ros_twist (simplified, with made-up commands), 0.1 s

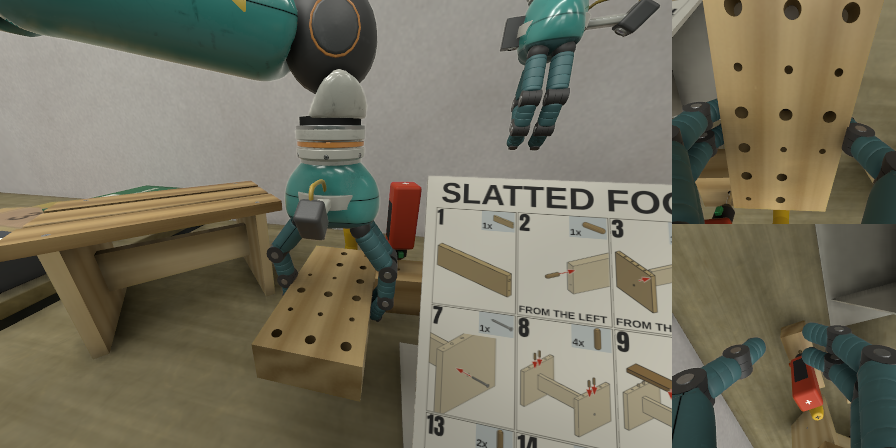R 546 -251 1058, -1 -1 -100, -91 41 0, 30, tips 0 -24 145, 12 23 147, -12 23 147. L 422 5 894, 0 0 -100, 22 98 0, 83, tips 0 51 146, 12 -49 147, -12 -49 147. Base. Head 0 22. Camera 201 0 1068, 93 0 -38, 0 -100 0

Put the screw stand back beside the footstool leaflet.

right_twist: {linear: {x: 0.000, y: 0.000, z: 0.000}, angular: {x: 0.00, y: 0.00, z: 0.00}}
right_gripper: {position: 0.031}
right_thumb: {thumb_x: 0.000, thumb_y: 0.000, thumb_z: 0.000}
right_index: {index_x: 0.000, index_y: 0.000, index_z: 0.000}
right_middle: {middle_x: 0.000, middle_y: 0.000, middle_z: 0.000}
left_twist: {linear: {x: -0.003, y: 0.000, z: -0.213}, angular: {x: 0.00, y: 0.00, z: 0.00}}
left_gripper: {position: 0.068}
left_thumb: {thumb_x: 0.000, thumb_y: 0.000, thumb_z: 0.000}
left_index: {index_x: 0.000, index_y: 0.000, index_z: 0.000}
left_middle: {middle_x: 0.000, middle_y: 0.000, middle_z: 0.000}
cmd_vel: {linear: {x: 0.000, y: 0.000}, angular: {z: 0.00}}
head: {pan: 0.00, tilt: 0.00}
